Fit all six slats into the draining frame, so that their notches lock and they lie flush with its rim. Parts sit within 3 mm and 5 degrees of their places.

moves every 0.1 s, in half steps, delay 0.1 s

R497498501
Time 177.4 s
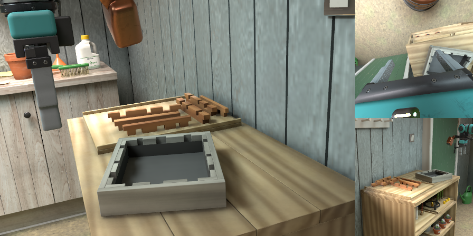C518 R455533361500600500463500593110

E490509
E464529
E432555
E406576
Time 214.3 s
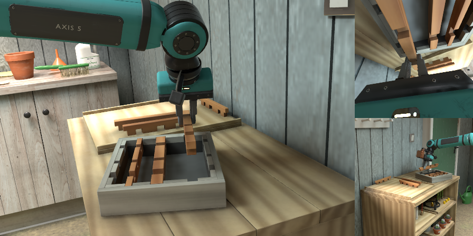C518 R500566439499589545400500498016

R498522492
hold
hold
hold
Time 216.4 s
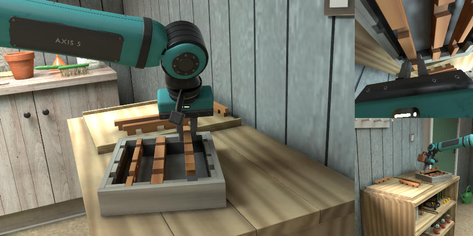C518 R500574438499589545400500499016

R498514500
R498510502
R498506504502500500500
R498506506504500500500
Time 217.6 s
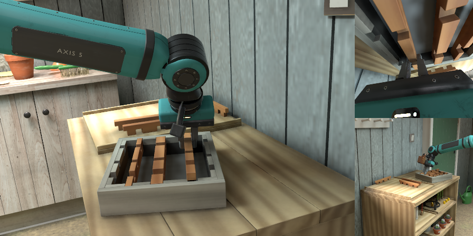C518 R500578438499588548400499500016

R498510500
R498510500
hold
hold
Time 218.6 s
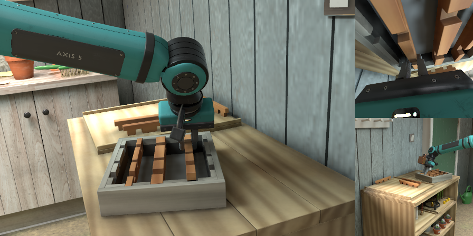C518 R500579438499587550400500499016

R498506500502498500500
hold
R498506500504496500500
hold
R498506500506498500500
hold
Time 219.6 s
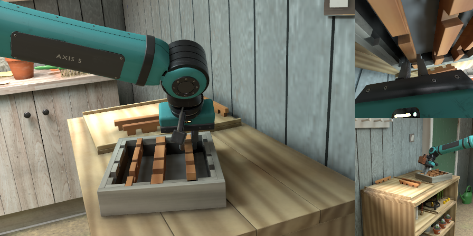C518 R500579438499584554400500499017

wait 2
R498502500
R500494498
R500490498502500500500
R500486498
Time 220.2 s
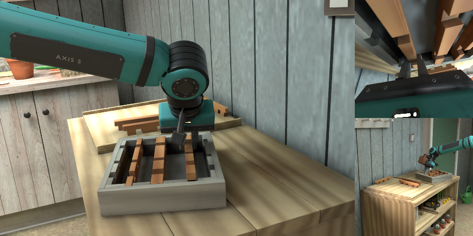C518 R500579438499584554400499499017

R498484498504498500500
R498486498
R498490498502500500500
hold
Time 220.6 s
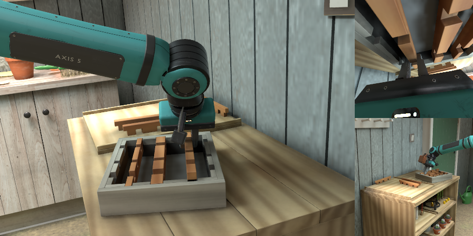C518 R500577438499583556400499499017

hold
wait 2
R498496500500500498500
hold
R498498500502500498500
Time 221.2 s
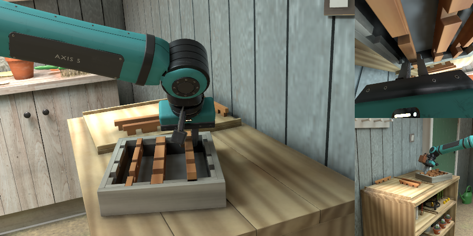C518 R500577438499582557400500499017

R498498500504500500500
R498500500
R498502500504500500500
R498504500
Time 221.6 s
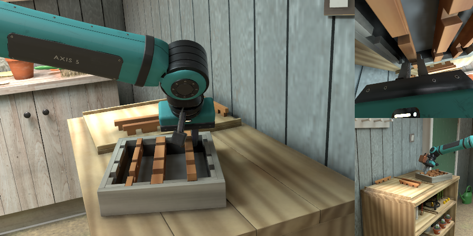C518 R500577438499582558400500499017

R498506500
R498506500
R498508500
R498508500
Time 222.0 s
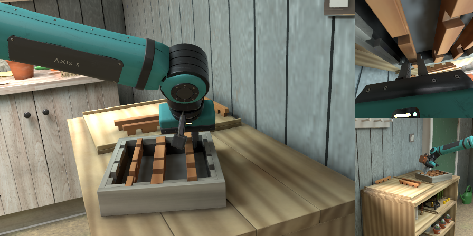C518 R500578438500581559400500499017

R498508500
R496506500
hold
R496502500500500500500
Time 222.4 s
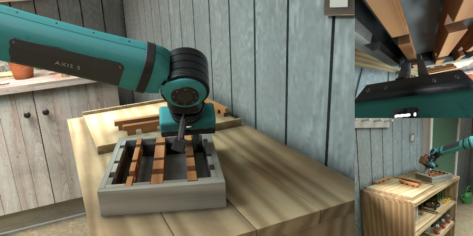C518 R500579438500581559400500499017

R498500500
hold
hold
R498498500
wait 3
R498498500500500500512
hold
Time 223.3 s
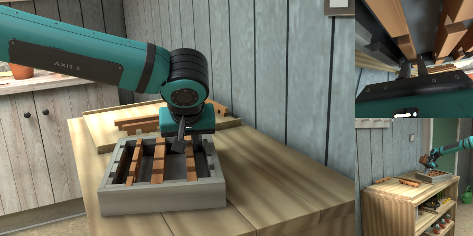C518 R500579438499581559400500499029

hold
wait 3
R498480500
R498462502
R500436514498500498500
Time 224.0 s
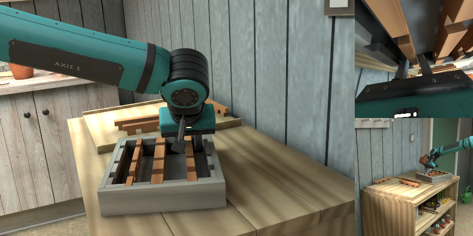C518 R500577438499580559400500499029

R504422532494498496500
R509424566490498494500
R515436596486496492500
R520456620482496490500
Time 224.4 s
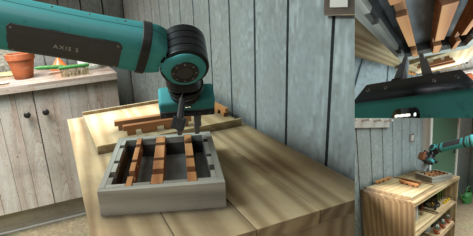C518 R501567444501583556400502498029

R523468631480496488503
R522476635478496485500
R521480635479494483500
R522486635477494481500
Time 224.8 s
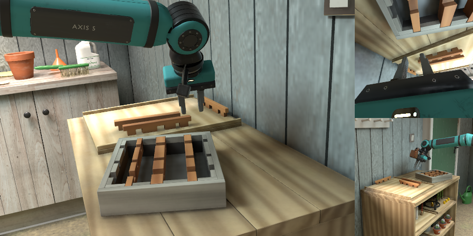C518 R505563465505588547400508495032

R525490634477492479500
R525492634477492478500
R525494633478492478500
R525496633476490478500
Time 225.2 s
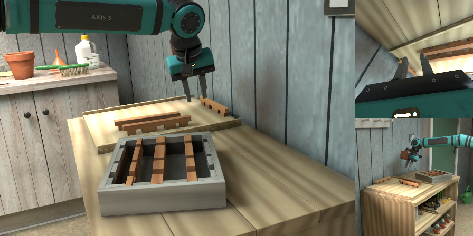C518 R509561486513593535402518489032

R526498634477490477500
R526502635479490477500
R527504634480490476500
R525506635482490478500
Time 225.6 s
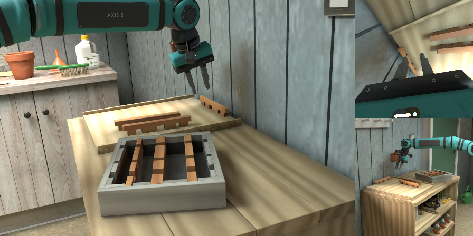C518 R514562511524595522406529480032

R527510634482490478500
R525516627486490480500
R523520616488490482500
R518526595491492487500
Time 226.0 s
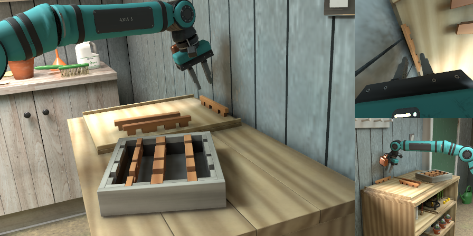C518 R518564530532593515411536473032

R513532573493494489500
R507534542
R503532522
R501520504
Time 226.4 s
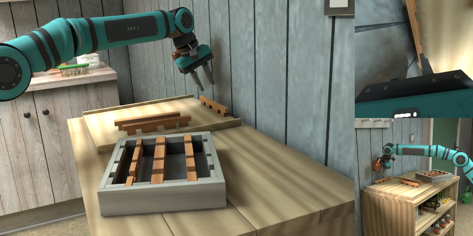C518 R520569541537592513413539469032

hold
hold
hold
hold
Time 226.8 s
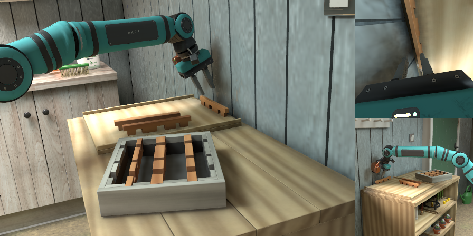C518 R520572542537592513414539468032

hold
hold
R500496494
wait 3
R499496497
hold
hold
R499510497
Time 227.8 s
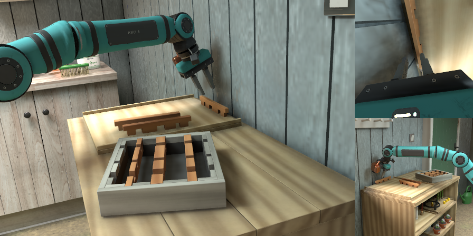C518 R521572541537592513414539468032

R499524497502502501500
R499538497
R499546496
R499542497
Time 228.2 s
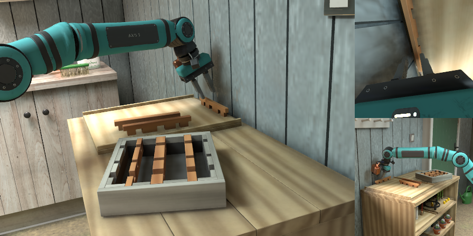C518 R521577541537592513413539469032

R499534497
R499518497
hold
hold
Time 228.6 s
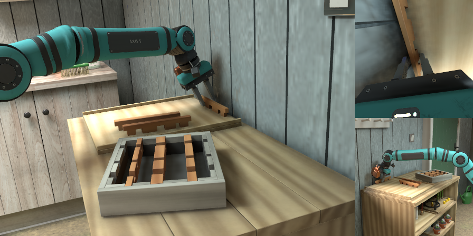C518 R521582541537592513413539470032

R499498497500500500469
hold
hold
hold
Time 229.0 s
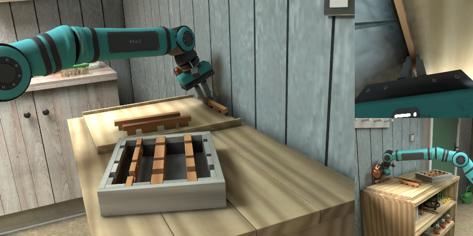C518 R521582541537592513413539470011

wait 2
R499480497
R499460497
R497428490499498502500
R493408478499494502500
R480406442499486504500
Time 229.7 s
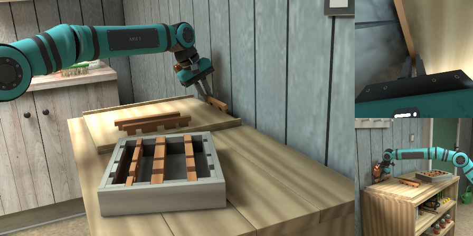C518 R520575541536592513413539469011

R467418403496478505500
R453438371495470509500
R449454354493466510500
R446468348492460512500
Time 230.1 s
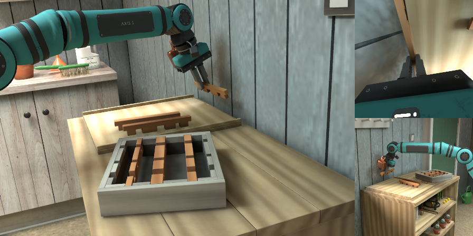C518 R516563526532593515417536458011

R444476347492458511500
R443480345488454512500
R444484343486452512500
R445488342486450512500
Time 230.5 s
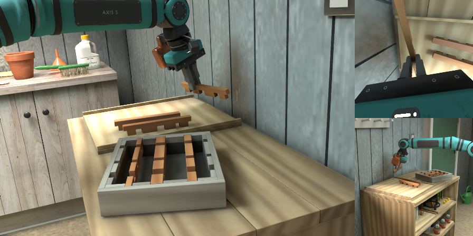C518 R507560502523596517428529437011

R445492342485448510500
R445494341484448509500
R445496342482448507500
R445498342483450507500
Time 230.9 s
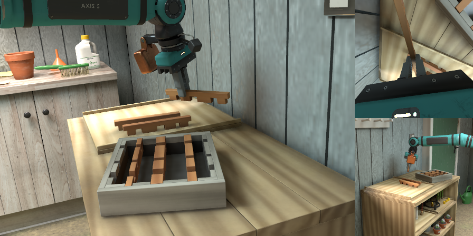C518 R498559477513598515448520417011

R447500341482450506500
R446502339482452504500
R448504340482454503500
R448508342484458501500
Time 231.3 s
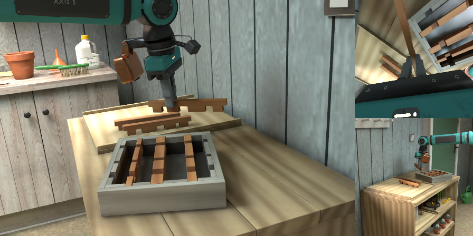C518 R490559452507599509472511405011

R450512346484462500500
R454516358486466501500
R458522375488472500500
R467530401490480501500
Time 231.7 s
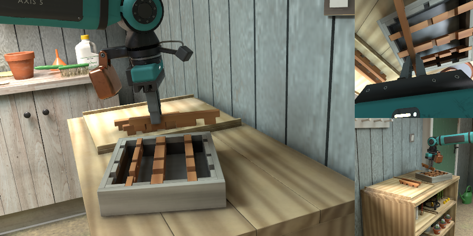C518 R482561428506600503493504400011

R476536425494486500500
R485536456
R492534478
R496522492
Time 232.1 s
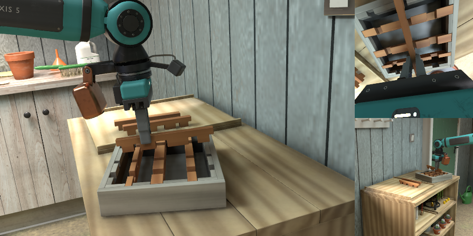C518 R479567417506600501501501400011

hold
hold
hold
R498498500
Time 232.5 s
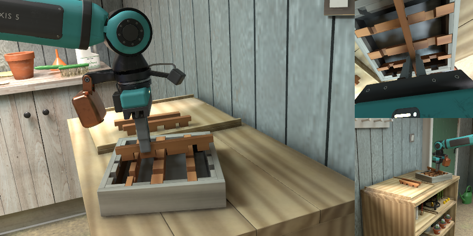C518 R478570416506600500501500400011

hold
hold
hold
R496498502
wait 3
R498498500
hold
hold
R498500500498500498500
R496504500
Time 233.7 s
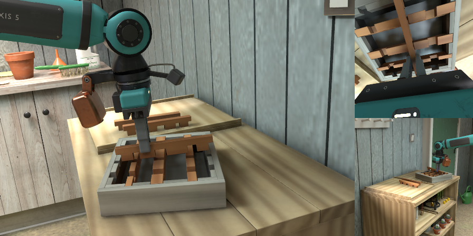C518 R478570416506600500501500400011

R494508502
R494512502500500498500
R496512502
R498512500
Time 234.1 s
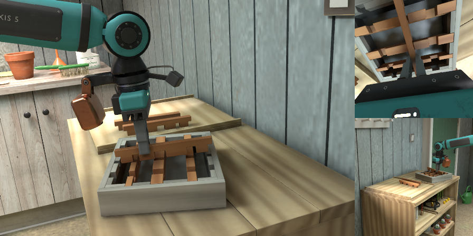C518 R478572417507600499501499400011

R498512500
R498512500
R498512500
R496510500
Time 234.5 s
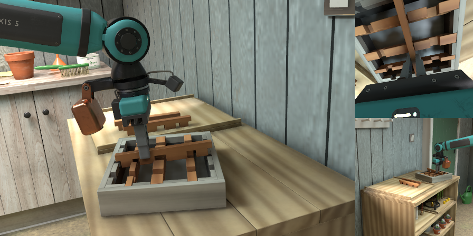C518 R478574417507600500501499400011

R496508498500500502500
R494506498
R492508500500500504500
R492510500500500504500
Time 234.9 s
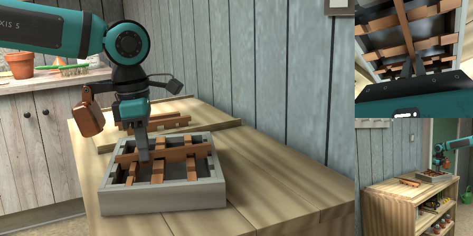C518 R477575417506600500501500400011

R492512500500500506500
R496514500
R498510498500500506500
R498510498
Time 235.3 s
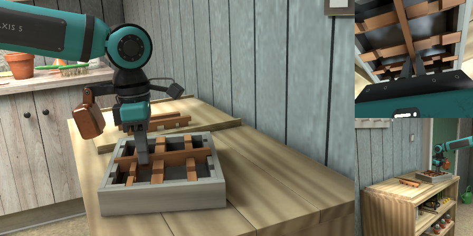C518 R477577417503600500501500400011

R500512500500500504500
R500510500
R500510500500500502500
R500508500
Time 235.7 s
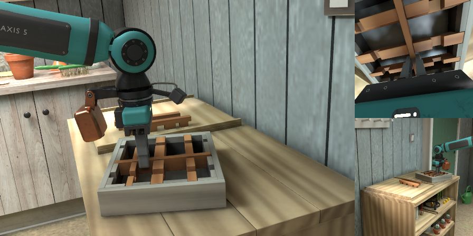C518 R477579417501600500501500400011

hold
hold
R498498500500500500500
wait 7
R498498500500500500512
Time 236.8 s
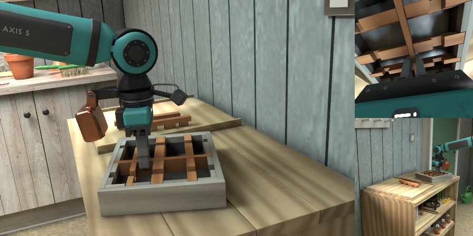C518 R477579417500600500501500400011

hold
hold
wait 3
R500484498
R500470502500500500503
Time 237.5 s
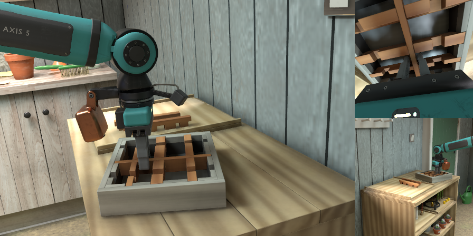C518 R477579417500600500501500400023

R500446518500498500500
R498430542500496500504
R497428576500494500500
R494438604500490500504
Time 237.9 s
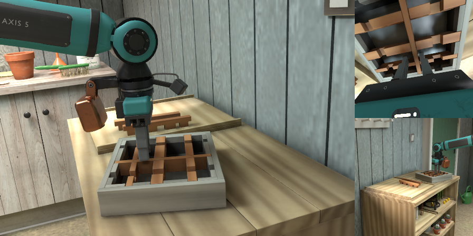C518 R477571420500600500502500400030

R493456626500488500500
R493468636500486500503
R494478640500486500500
R493484642500486500500
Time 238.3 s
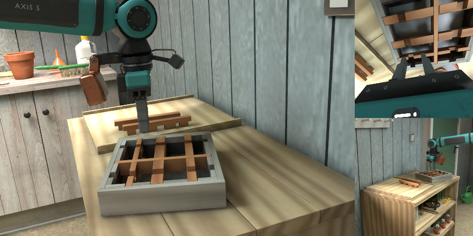C518 R476564440500600499509499400037

R492492642502486500500
R494498642502486500500
R495504641502486500500
R495510639502486500500
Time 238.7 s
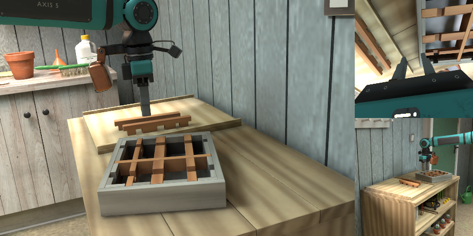C518 R476562463500600499516499401037

R493518631502488500500
R493524619502490500500
R494532595502492498500
R497540569
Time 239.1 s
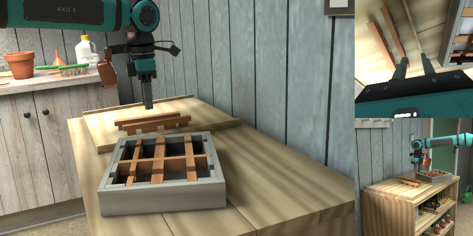C518 R475566484500600499523499403037

R497538540502496499500
R498534518
hold
R500508500
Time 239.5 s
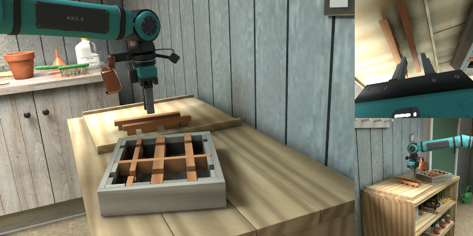C518 R475572491500600500525500403037

hold
hold
R499498498
hold
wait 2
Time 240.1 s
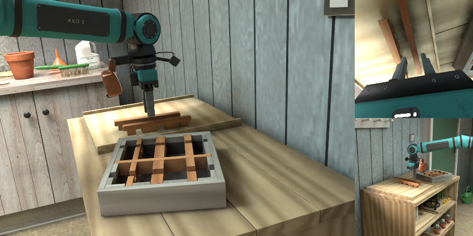C518 R475573491500600500525500403037

R499496496
R500496494
hold
hold
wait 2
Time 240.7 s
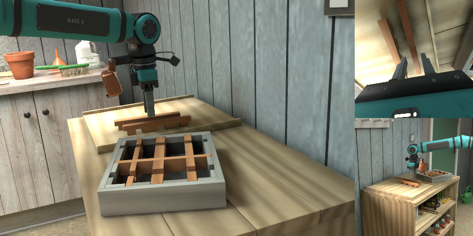C518 R475573490500600500525500403037

R497510497500500502500
R497522497
R497536497
R497542497
R497538497
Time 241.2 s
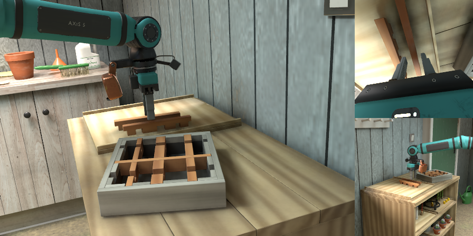C518 R474578490500600500525500403037

R499532498
R499518498
hold
R499500498
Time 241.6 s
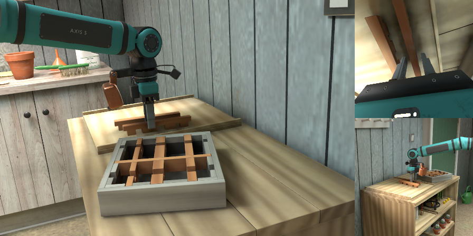C518 R474582490500600500525500403037

R499498498500500500463
hold
hold
hold
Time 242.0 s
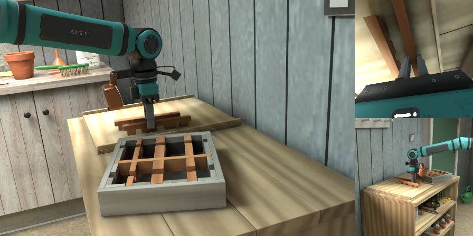C518 R474582490500600499525500403016

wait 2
R499478498
R499458498
R499430496500508500500
R502414492500520498500
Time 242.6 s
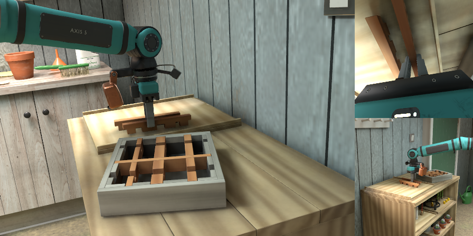C518 R474579490500600499525500403016

R505416481500540498500
R509426469500560498500
R513444458500574498500
R514456451500582498500
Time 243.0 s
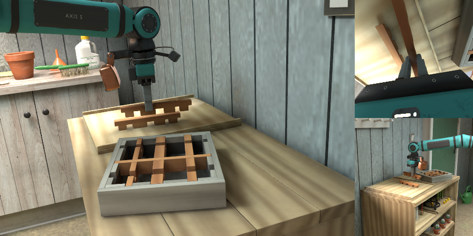C518 R475566487500600500502500400016

R514468449500584498500
R514474449500584498500
R513480451499582498500
R514482451499582498500
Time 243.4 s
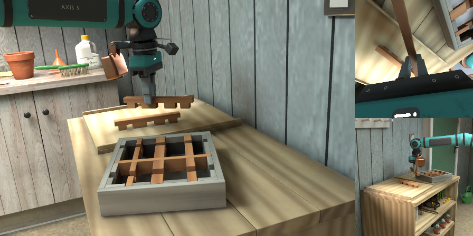C518 R478562480501600499457500410016

R512486452499582498500
R512488455499584498500
R512490454499584499500
R513490455498584499500
